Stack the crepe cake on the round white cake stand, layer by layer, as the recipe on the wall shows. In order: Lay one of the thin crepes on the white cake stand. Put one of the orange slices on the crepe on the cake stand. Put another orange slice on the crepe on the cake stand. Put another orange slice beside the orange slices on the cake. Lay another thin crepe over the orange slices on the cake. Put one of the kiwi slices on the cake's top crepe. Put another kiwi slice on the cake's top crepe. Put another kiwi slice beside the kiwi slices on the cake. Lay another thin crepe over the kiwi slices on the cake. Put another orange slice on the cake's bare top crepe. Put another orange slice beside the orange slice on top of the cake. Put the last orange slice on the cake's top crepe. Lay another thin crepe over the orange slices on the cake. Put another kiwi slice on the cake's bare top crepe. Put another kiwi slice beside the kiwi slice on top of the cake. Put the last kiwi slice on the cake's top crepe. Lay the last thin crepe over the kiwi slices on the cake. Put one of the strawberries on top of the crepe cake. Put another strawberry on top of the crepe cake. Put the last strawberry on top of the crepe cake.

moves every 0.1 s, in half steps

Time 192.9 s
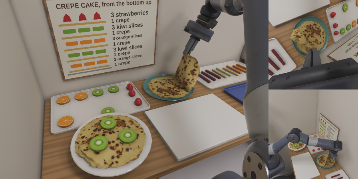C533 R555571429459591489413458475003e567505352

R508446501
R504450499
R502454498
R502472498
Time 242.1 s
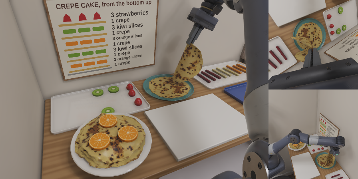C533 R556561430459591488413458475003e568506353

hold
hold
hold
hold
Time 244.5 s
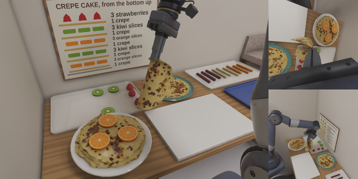C533 R513556373473591468442458430003e549477315

R451514440
R454508444
R456504446
R456504447500498500500
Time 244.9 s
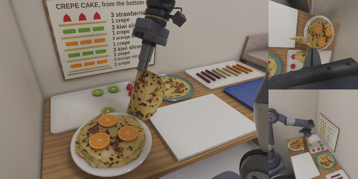C533 R504558362473591468442458430003e547474307

R456506447
R458510447
R459516449498500502500
R461524451497500505500
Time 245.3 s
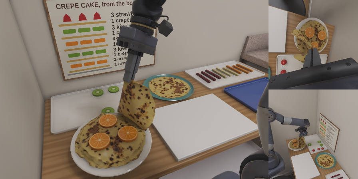C533 R495561351473591467443458430003e546472301

R463532453495500505500
R466536456495500505500
R468536462502500500500
R471536464511500492500
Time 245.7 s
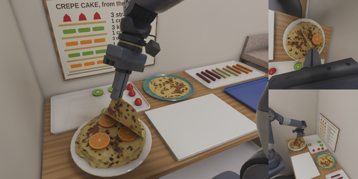C533 R486570340473590467443457430003e544473300

R473534465514500488500
R476532471516500488500
R480530474516500488500
R483528476516500488500
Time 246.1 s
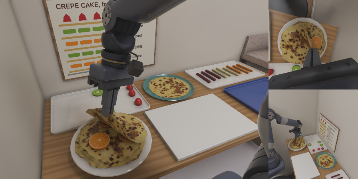C533 R480577333482596478439472426003e541472297

R483528478518500485500
R485528480518500485500
R485526480518500485500
R483522480516500486500
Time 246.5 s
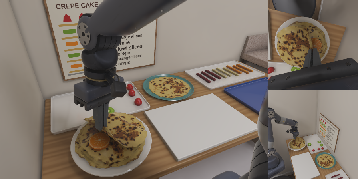C533 R477582329492599490437487423003e537473295

R483520482514500488500
R485520482513500490500
R487518482511500490500
R488518484511500490500
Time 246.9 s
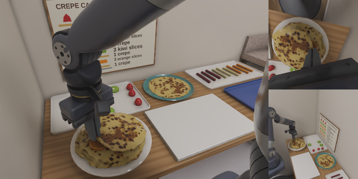C533 R473587325501600501437502423003e531474294

R488516484511500492500
R490512485509500495500
R495508491505500495500
R498502498502500498532
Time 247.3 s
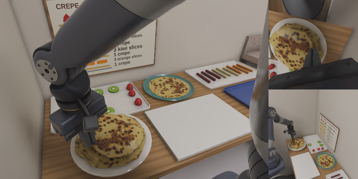C533 R471590322505600507437509423003e527475293

hold
hold
hold
hold
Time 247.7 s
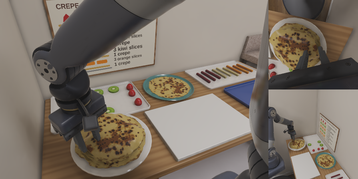C533 R471590322505600507437509423035e527475293

hold
hold
hold
R502500500
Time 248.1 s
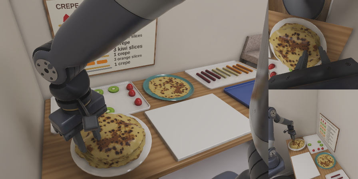C533 R471590322505600507437509423035e527475293

hold
R504502501
hold
hold
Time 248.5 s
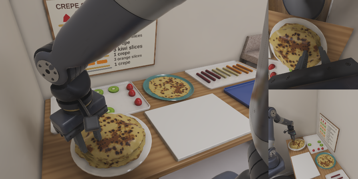C533 R471590322505600507437509423035e527475294

hold
R502480516
R503466538500500500529
R507472568498504500500
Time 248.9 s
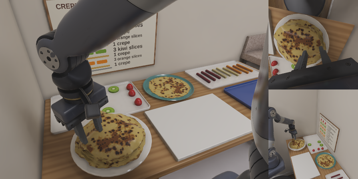C533 R471586328505600507437509423042e528475294

R507490592496506503500
R507498606498508502500
R509498606498508502500
R507498606498508502500
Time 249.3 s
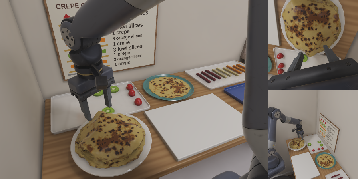C533 R473585351504600504432505427064e526478304

R507500608499508504500
R507508606499508504500
R508518600498506502500
R506546572498506502500
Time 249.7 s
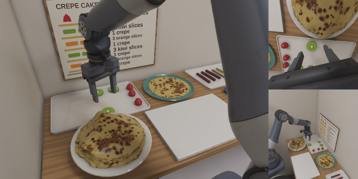C533 R473587371502600502429503430064e522484317

R504568544498508502500
R501568520498508502500
R501550508501508504500
R502526500
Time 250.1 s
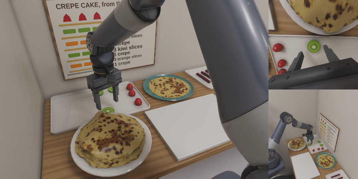C533 R473601377500600500425500434064e518491326

hold
R502500498500500500500
R502498498
R502500498
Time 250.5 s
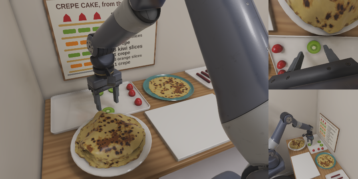C533 R474602377500600500424500435064e518492326

R500508498
R500518498
R502528500
R502532500
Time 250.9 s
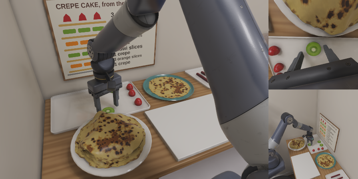C533 R473607377500600500424500435064e517493328

R502526498
R502514498
R502506500
R502500500
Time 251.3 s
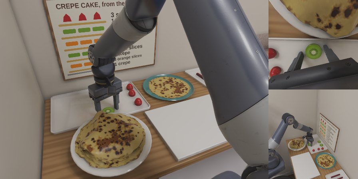C533 R473610377500600500424500435064e515495329

hold
R502498498500500500483
hold
R502498500
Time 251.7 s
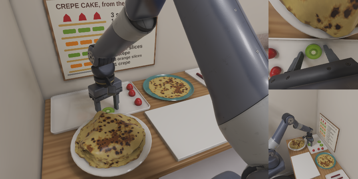C533 R473610377500600500424500435064e515495329

hold
hold
hold
hold
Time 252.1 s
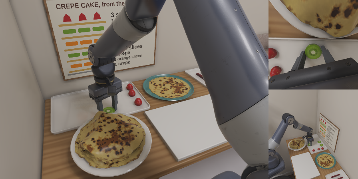C533 R473610377500600500424500435049e515495329

hold
R502498500500500500494
hold
hold
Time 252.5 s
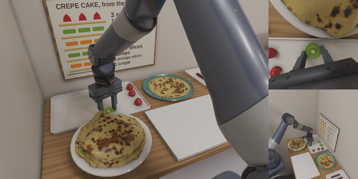C533 R473610377500600500424500435045e515495329

R502500498
hold
hold
hold
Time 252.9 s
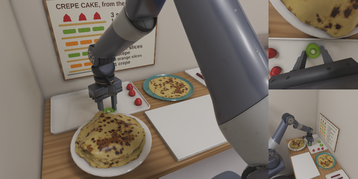C533 R473610377500600500424500435044e515495329

hold
hold
hold
R502496500
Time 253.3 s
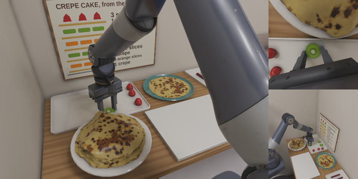C533 R473610377500600500424500435043e515495329

R502484500
R500466500
R502452500
R502450498
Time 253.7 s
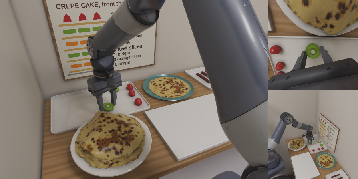C533 R473602377500600500424500435043e517492327

R502466500
hold
R502498500
hold
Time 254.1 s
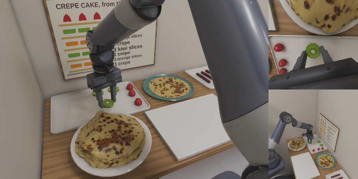C533 R474600377500600500424500435043e519491325

hold
hold
R500498500
R500496500
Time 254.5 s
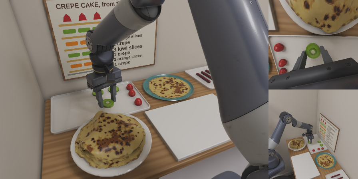C533 R473599377500600500424500435043e519491325

hold
R502498498
hold
hold
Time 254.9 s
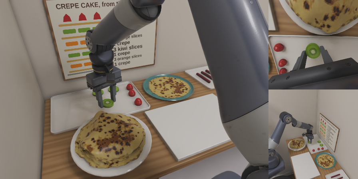C533 R473599377500600500424500435043e519491325

hold
R503474490
R503450477
R504436455
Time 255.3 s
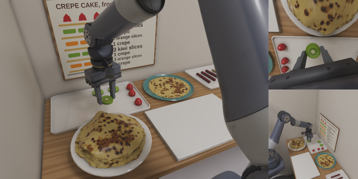C533 R473592374500600500424500435043e520488322

R503436435
R504456415
R504484400
R505496392
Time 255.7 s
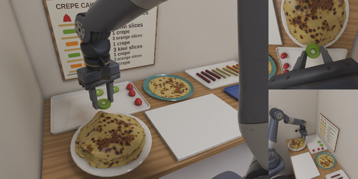C533 R474585357500600501424500435043e526479309

R505498392
R506500394
R504504400
R504516425
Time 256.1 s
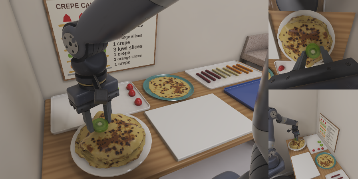C533 R475585334500600501424501435043e531475297

R503530451
R501530476
R501520492498500502519
hold
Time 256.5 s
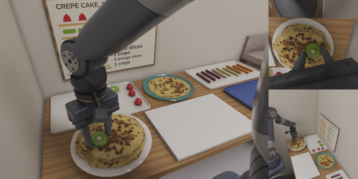C533 R475591327500600500424500435051e530475296

R502502500500500500500
hold
hold
hold
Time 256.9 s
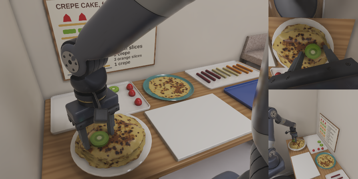C533 R475591327500600500424500435062e530475296

hold
R501478510
R502460526
R502466556502504502500
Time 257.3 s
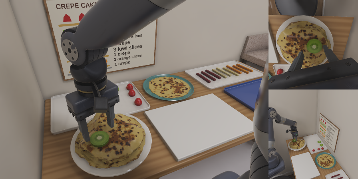C533 R475587330500600500424500435062e532474296

R501482583505506503500
R501494597507508505500
R500498601509508505500
R500498601509506505500
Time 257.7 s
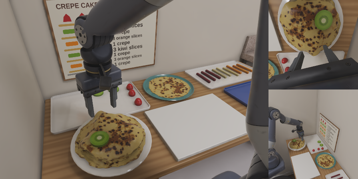C533 R475585352496600505420500440062e530476303

R500500601509506505500
R502502599508508503500
R502506601506508503500
R502514601507508505500
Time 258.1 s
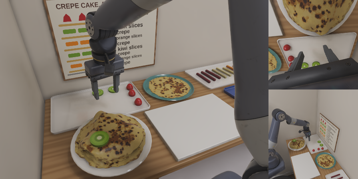C533 R475586375494599510417501444062e527481314

R501522597509508505500
R499526595509508505500
R499528595509506505500
R501530593509506505500
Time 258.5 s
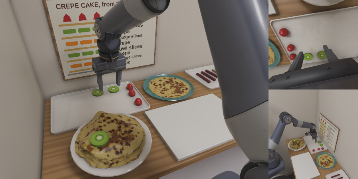C533 R474591393492598515414501448062e523489326

R501530593509508505500
R500528587509508505500
R501526579509508505500
R501524563509508505500
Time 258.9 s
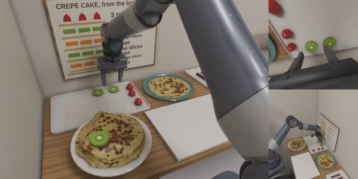C533 R474598413489597521412500453062e520499338

R502522542507506505500
R501512520505504503500
hold
hold
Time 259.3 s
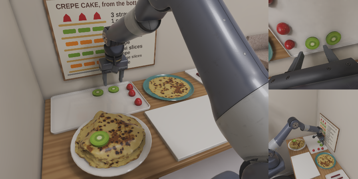C533 R474601419488596525410500456062e520503341

hold
R502508498
R502520498
R502530498
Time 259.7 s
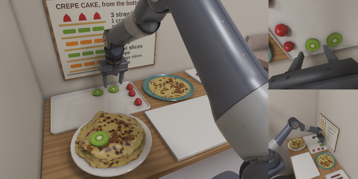C533 R474603418488596525410500456062e520504342

R502532498
R502526498
R502514500
R502504498
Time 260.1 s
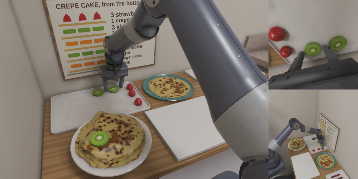C533 R474609419488596525410500456062e519506343

hold
hold
R502498500500500500485
hold
